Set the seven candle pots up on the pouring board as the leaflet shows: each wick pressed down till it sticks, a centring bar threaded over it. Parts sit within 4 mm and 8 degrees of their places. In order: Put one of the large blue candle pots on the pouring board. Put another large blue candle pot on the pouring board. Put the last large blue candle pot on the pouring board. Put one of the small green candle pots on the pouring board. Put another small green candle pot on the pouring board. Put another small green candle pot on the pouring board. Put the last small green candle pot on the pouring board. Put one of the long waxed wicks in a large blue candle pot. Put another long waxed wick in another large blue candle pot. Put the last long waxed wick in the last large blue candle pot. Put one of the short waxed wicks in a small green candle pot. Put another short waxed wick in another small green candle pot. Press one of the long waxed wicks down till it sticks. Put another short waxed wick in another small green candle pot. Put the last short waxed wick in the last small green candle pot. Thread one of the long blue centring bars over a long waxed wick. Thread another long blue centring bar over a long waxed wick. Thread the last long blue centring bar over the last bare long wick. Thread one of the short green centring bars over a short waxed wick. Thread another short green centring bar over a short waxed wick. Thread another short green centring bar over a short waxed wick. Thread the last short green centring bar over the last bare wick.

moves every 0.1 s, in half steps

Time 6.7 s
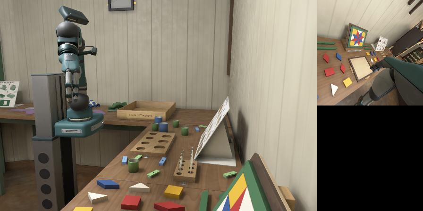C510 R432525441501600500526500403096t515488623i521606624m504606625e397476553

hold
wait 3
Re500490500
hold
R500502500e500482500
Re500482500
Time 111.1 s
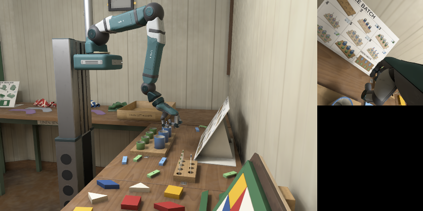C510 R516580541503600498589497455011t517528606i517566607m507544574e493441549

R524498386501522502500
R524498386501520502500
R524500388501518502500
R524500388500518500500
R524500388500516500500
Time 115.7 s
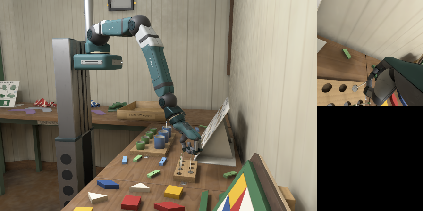C510 R531588477500600500570500428000t518537606i519551607m506544568e479459525

R496424507m500500497
R492410521500498500500
R483416547500496500500i501496498m500501497
R471440576500494500500
R463470597500490500500
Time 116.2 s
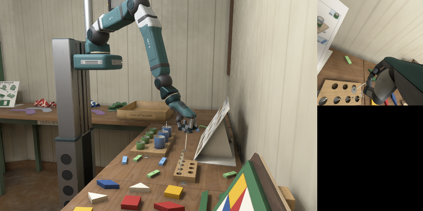C510 R527569488501600499572499431000t518537606i520551608m506545564e478437529

R459490605498490499500
R458498609499488498500
R458500609499488498500
R460502608500488500500
R460502608500486500500
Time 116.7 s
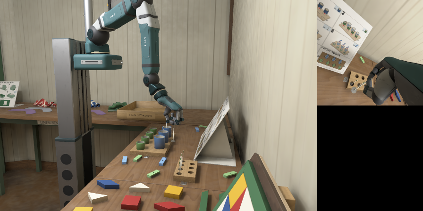C510 R516568515503600498579496439000t518537606i520551608m506545564e481429537

R460502610499484498500
R460502608499484498500
R458502609499482498500
R458504609499480498500
R464510601499482498500
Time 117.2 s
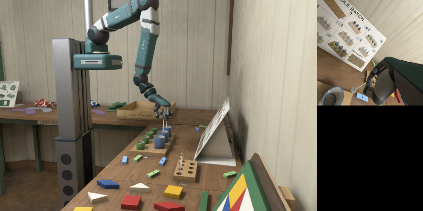C510 R505569543505600497588494452000t518537606i520551608m506545564e488430546

R471518582502484499500
R481518554502488499500
R492510528
hold
hold
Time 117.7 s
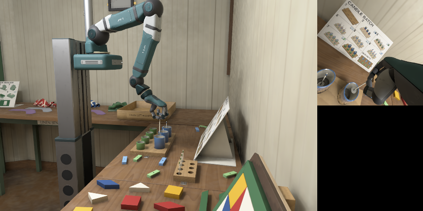C510 R502571552506600498591494458000t518537606i520551608m506545564e493436552

hold
R501534502500498500500
R501570502498498499500
R501588502
R500582500
